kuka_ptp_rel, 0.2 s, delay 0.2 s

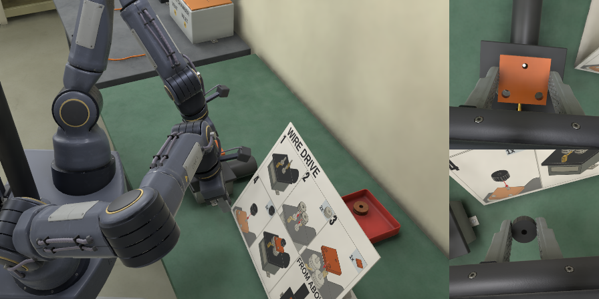R joints 13 51 63 113 -78 64 -102, 427 4 164, 28 16 -95, 17 -98 -11, 28. L joints 8 16 17 131 -63 38 83, 384 223 139, 27 12 -95, 43 -90 1, 59. Torso joints 579. Base. Camera 461 -808 1023, -3 76 -65, 100 4 0

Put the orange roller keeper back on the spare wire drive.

R: GRIP(0.0)
L: PTP_REL {A1 -0.39, A2 0.29, A3 -0.32, A4 0.24, A5 -1.22, A6 -0.02, A7 1.26}
L: GRIP(49.5)
